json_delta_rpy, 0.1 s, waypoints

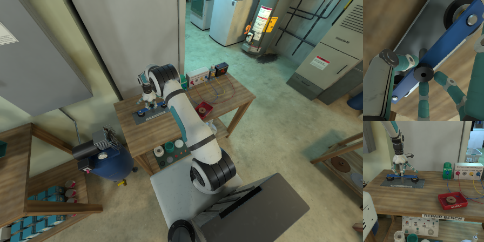R 727 34 931, 0 0 -100, -97 25 0, 36, tips 0 -26 146, 112 -36 130, 15 21 146, -15 22 146, -109 -35 133. Camera 6 154 1746, 49 -26 -83, -47 -88 0

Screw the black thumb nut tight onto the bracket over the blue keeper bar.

{"arm": {"position": {"x": -0.3, "y": -0.2, "z": 0.2}, "rotation": {"roll": -0.1, "pitch": 0.1, "yaw": 5.9}, "grip": 0.17, "thumb": {"thumb_x": 0.0, "thumb_y": 4.0, "thumb_z": 0.0}, "index": {"index_x": -0.4, "index_y": 0.0, "index_z": 0.2}, "middle": {"middle_x": -3.0, "middle_y": -3.0, "middle_z": 0.0}, "ring": {"ring_x": 2.0, "ring_y": -4.0, "ring_z": 0.0}, "little": {"little_x": -3.6, "little_y": -1.1, "little_z": -3.6}}}
